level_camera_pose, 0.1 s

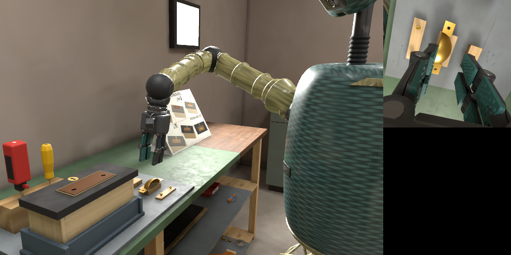R -130 325 918, -14 99 -4, -90 -11 43, 36. Base. Camera 1257, 0 24 97, 100 -1 0
R467581479486599496410489543036 B500500500

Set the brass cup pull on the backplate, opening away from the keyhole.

R471588486496600499409497542036
